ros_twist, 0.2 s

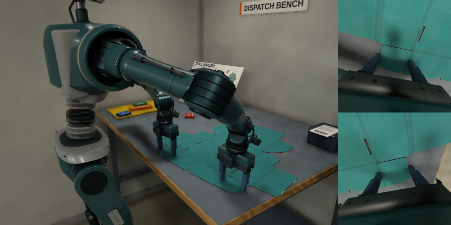R 365 -378 15, -1 5 -100, 21 -98 -6, 74. L 293 -56 14, 1 -4 -100, 22 -97 4, 75. Base. Camera -159 -906 519, 46 83 -33, 87 -49 -3

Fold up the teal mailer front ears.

right_twist: {linear: {x: -0.001, y: 0.005, z: 0.038}, angular: {x: 0.00, y: 0.00, z: 0.00}}
right_gripper: {position: 0.070}
left_twist: {linear: {x: 0.000, y: -0.004, z: 0.037}, angular: {x: 0.02, y: 0.00, z: -0.01}}
left_gripper: {position: 0.070}
cmd_vel: {linear: {x: 0.000, y: 0.000}, angular: {z: 0.00}}
